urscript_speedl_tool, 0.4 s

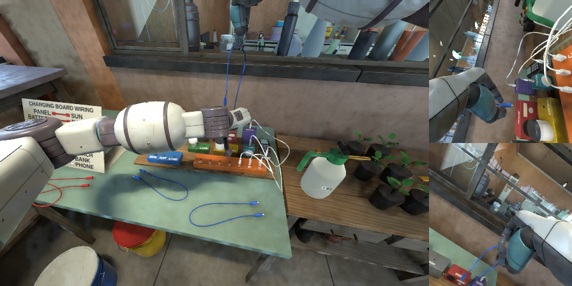R 75 91 579, 4 95 29, 13 -30 95, 0, tips 24 48 134, 28 64 136, 9 55 80. L 77 387 564, -15 70 70, -87 25 -43, 2, tips 22 -42 153, 24 -74 155, 9 -55 93. Base. Camera 586, 0 66 75, 100 0 0

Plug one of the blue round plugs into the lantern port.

speedl(in_tool([0.000, 0.000, 0.000, 0.00, 0.00, 0.00]), a=5) # right
rq_move(255) # right
set_thumb([0.000, 0.000, 0.000]) # right
set_index([0.000, 0.000, 0.000]) # right
set_middle([0.000, 0.000, 0.000]) # right
speedl(in_tool([0.000, -0.003, -0.002, 0.00, 0.00, 0.00]), a=5) # left
rq_move(255) # left
set_thumb([0.000, -0.006, -0.002]) # left
set_index([0.000, 0.007, -0.001]) # left
set_middle([0.000, 0.000, -0.002]) # left
set_base([0.000, 0.000, 0.000])
